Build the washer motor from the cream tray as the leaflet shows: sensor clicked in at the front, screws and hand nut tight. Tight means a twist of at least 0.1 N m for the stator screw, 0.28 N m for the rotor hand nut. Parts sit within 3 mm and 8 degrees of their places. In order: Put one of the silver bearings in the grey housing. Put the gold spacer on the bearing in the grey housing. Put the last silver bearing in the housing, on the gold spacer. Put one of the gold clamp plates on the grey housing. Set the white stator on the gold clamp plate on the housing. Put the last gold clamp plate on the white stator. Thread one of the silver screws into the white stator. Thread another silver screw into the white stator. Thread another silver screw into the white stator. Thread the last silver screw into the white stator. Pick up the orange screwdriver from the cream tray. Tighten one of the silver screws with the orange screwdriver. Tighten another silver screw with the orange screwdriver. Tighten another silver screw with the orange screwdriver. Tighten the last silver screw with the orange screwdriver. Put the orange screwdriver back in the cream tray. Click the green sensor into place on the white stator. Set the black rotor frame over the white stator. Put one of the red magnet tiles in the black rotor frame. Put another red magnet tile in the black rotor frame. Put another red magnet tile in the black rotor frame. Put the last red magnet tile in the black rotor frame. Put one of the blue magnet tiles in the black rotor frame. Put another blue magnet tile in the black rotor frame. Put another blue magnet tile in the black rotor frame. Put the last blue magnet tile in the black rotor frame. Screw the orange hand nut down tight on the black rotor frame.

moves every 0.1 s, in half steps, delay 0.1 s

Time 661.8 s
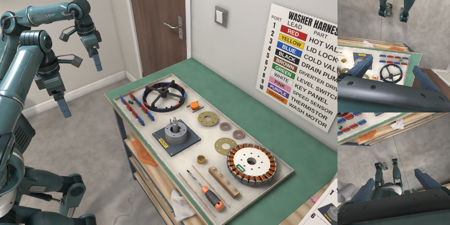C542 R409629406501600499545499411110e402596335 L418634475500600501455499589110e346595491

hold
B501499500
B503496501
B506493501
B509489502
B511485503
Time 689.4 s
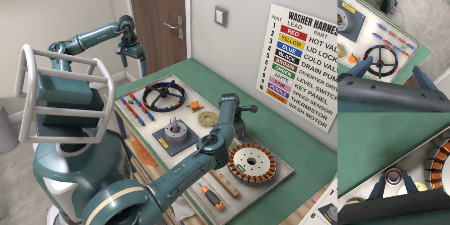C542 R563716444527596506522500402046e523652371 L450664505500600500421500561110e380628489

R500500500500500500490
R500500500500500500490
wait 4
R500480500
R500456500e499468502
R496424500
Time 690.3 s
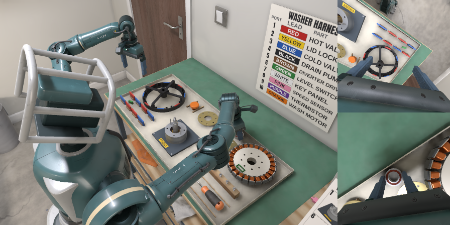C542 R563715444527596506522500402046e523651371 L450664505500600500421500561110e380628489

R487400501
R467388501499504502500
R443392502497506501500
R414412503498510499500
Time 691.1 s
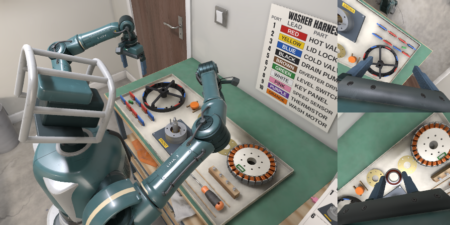C542 R539681445528596504513500401046e520628368 L450664505500600500421500561110e380628489

R367500502499514502500
R371500502499514502500
R382502502497514501500
R405516503499512502500
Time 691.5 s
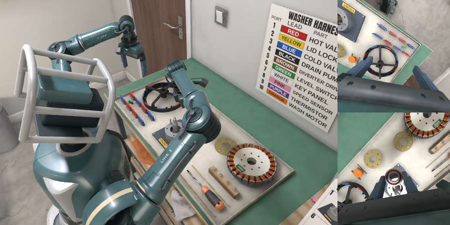C542 R511680446528596501503500400046e513623373 L450664505500600500421500561110e380628489

R432530502499508502500
R463536500
R487530499e495506507
R498518499
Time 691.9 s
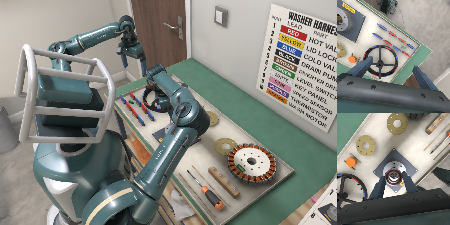C542 R496685446527596498496499400046e508624378 L450664505500600500421500561110e380628489

hold
hold
hold
R499500502
R501504503503500499500
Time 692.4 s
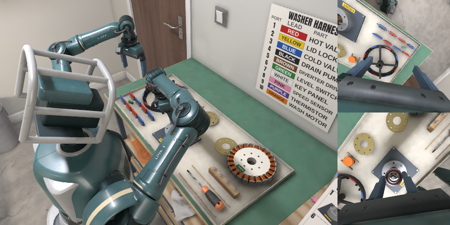C542 R495688446527596498497499400046e508624378 L450664505500600500421500561110e380628489

R501506503
R502508501
R500510500
R498512499
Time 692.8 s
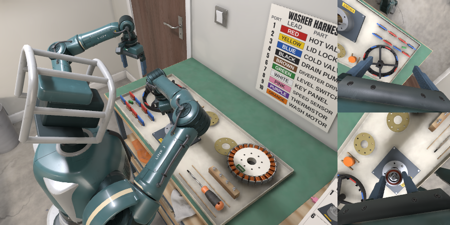C542 R496689446528596499496500400046e508624378 L450664505500600500421500561110e380628489

R498512499
R500512500
R500512500
R500512500
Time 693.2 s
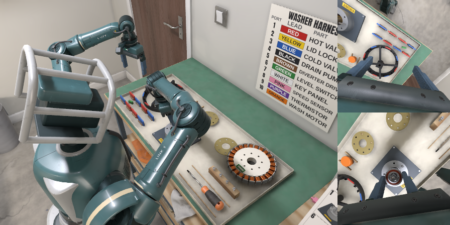C542 R495692446528596499497500400046e508626379 L450664505500600500421500561110e380628489

R500512500
R500510500
R501512498
R501512498
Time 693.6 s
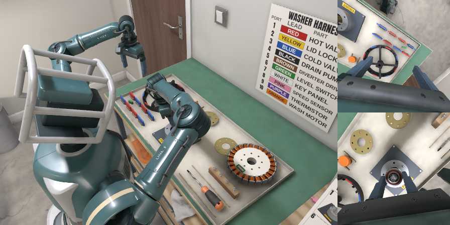C542 R495694447527596500497501400046e509627379 L450664505500600500421500561110e380628489

R501512498
R503510499
R503510499
R501512498
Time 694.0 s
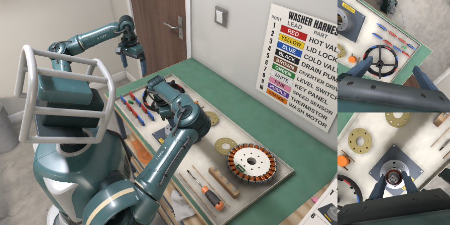C542 R495697447527596500497501400046e509628379 L450664505500600500421500561110e380628489

R501512498
R503512499
R503512499
R503512499
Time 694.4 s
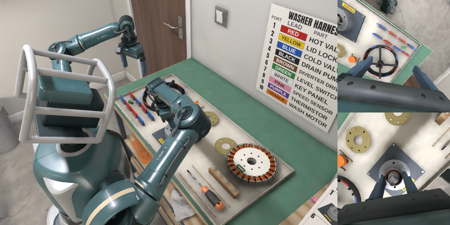C542 R495699447527596500497501400046e509629380 L450664505500600500421500561110e380628489

R501512498
R501512498
R501512498
R503510499
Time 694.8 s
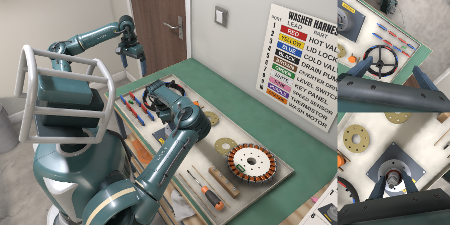C542 R495702447527596500497501400046e509630380 L450664505500600500421500561110e380628489

R501508498
hold
hold
hold
R503500499498500499511
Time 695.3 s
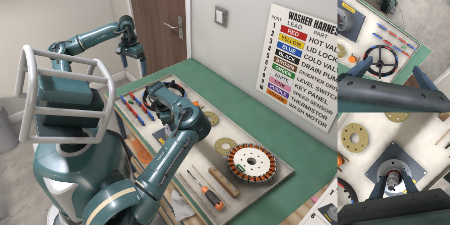C542 R495703447527596500497501400046e509631380 L450664505500600500421500561110e380628489

hold
R500500500
hold
hold
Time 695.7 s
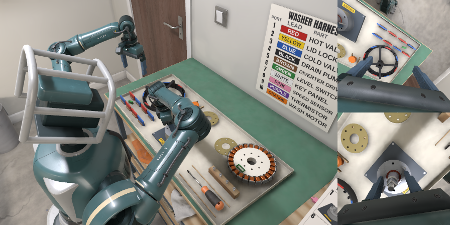C542 R495703446528596499497500400057e509631381 L450664505500600500421500561110e380628489

hold
R500482500 L515508495
R500458500 L531518489
R502428501 L554528480
R506408492 L573538472
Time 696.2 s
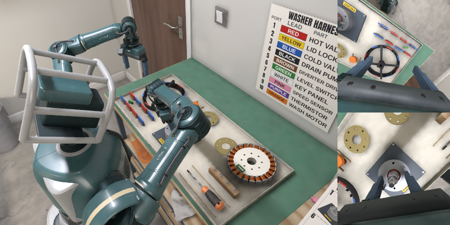C542 R495699446528596499497500400057e509629380 L453666504500600500421500561110e382627489

R523416462500500504500 L588548468
R542442427501500509500 L595554464e582496507
R557472402500500511500 L601556460
R561492393500500511500e570486391 L601556460501500498500
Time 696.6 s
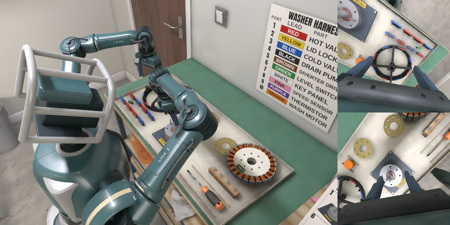C542 R500683439525597500497501400057e514621370 L471675498499600500421500562110e396624490

R563502388499500513500e565494382 L601556462
R565502387499500513500 L601558462
R565502388499500513500 L603556463
R564502386499500513500 L603558461
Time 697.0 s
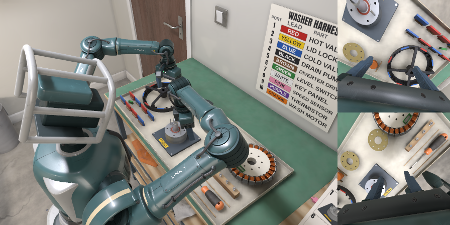C542 R513682416517599500497501400057e529619345 L492687489499600500421500562110e417625488

R564504386499500513500 L603556461
R563504388500500511500e512526375 L599556462
R561502393500500511500 L595552464
R557500401500500511500 L588548468
